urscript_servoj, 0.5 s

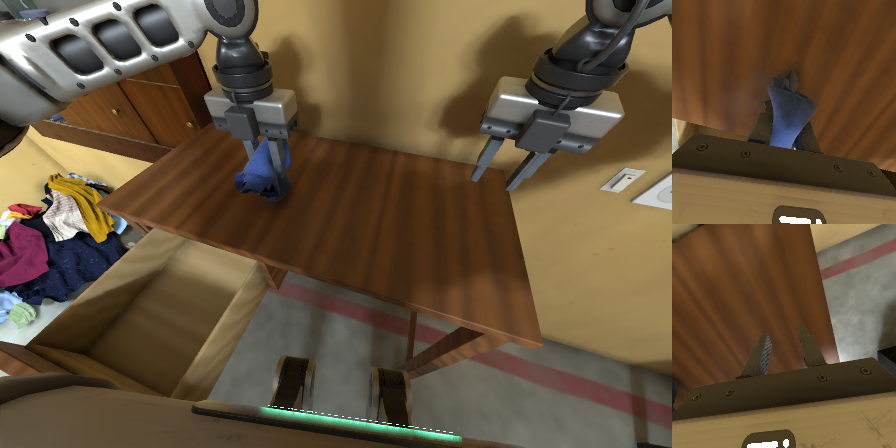R joints 110 50 -93 113 -79 96 -98, 411 -200 881, 10 -3 -99, -34 -94 0, 39. L joints 94 41 -79 105 97 -103 58, 422 158 857, -1 0 -100, -12 -99 0, 26. Torso joints 228. Base. Camera 116 9 1096, 63 7 -77, 11 -99 0
servoj([1.9114, 0.8795, -1.6150, 1.9657, -1.3857, 1.6713, -1.7064]) # right
rq_move(166) # right
servoj([1.6390, 0.7185, -1.3754, 1.8348, 1.6907, -1.7917, 1.0154]) # left
rq_move(194) # left
set_torso([0.228])
set_base([0.000, 0.000, 0.0000])

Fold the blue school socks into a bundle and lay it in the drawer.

servoj([1.9116, 0.8793, -1.6152, 1.9662, -1.3862, 1.6716, -1.7056]) # right
servoj([1.5913, 1.2317, -1.2846, 2.2183, 1.7730, -1.8223, 0.8342]) # left
rq_move(198) # left
set_base([0.000, 0.000, -0.0004])
